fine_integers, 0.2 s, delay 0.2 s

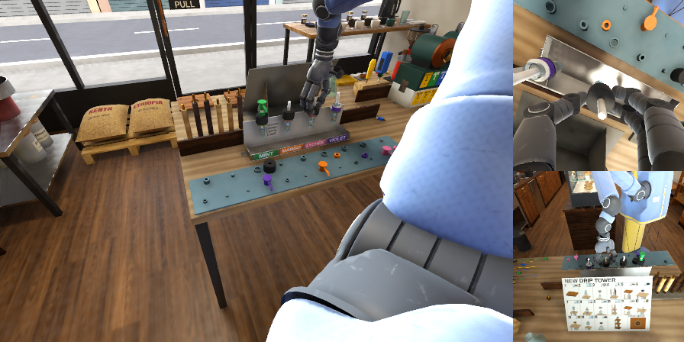R 562 -828 960, 0 3 -100, 5 100 3, 37, tips 0 -29 176, 15 31 178, -15 30 178. Base. Camera 114 -67 1374, 54 -52 -66, -70 -71 0
56224,-82818,96004,734,31381,456,3701,0,-2902,17619,1517,3117,17763,-1517,2981,17792,0,0,0

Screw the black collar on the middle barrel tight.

56000,-82713,95897,12558,28672,608,2127,0,-1827,17332,1517,2169,17613,-1517,2135,17651,-1,-1,-1
